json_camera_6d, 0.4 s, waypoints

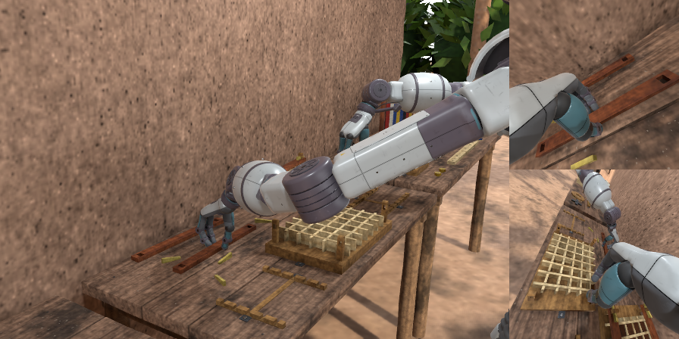R 334 -30 1879, -1 95 30, -81 17 -56, 10, tips 21 37 153, 23 80 155, 8 55 93. L -117 227 1731, 0 96 29, 84 16 -53, 30, tips 21 -31 153, 30 -81 154, 6 -81 155. Base. Camera 754, 0 -95 -30
{"right": {"position": [0.334, -0.030, 1.879], "rotation": [0.588, 0.246, -0.771, -0.809, 0.169, -0.563], "gripper": 0.010, "thumb": [0.021, 0.037, 0.153], "index": [0.023, 0.080, 0.155], "middle": [0.008, 0.055, 0.093]}, "left": {"position": [-0.117, 0.227, 1.731], "rotation": [0.549, -0.245, 0.799, 0.836, 0.159, -0.525], "gripper": 0.030, "thumb": [0.021, -0.031, 0.153], "index": [0.030, -0.081, 0.154], "middle": [0.006, -0.081, 0.155]}, "base": [0.000, 0.000, 0.000]}

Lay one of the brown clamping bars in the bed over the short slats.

{"right": {"position": [0.334, -0.030, 1.880], "rotation": [0.588, 0.246, -0.770, -0.809, 0.169, -0.563], "gripper": 0.011, "thumb": [0.021, 0.036, 0.154], "index": [0.024, 0.079, 0.154], "middle": [0.008, 0.055, 0.092]}, "left": {"position": [-0.118, 0.228, 1.731], "rotation": [0.549, -0.243, 0.800, 0.836, 0.171, -0.521], "gripper": 0.011, "thumb": [0.023, -0.056, 0.146], "index": [0.029, -0.063, 0.149], "middle": [0.006, -0.074, 0.152]}, "base": [0.000, 0.000, 0.000]}
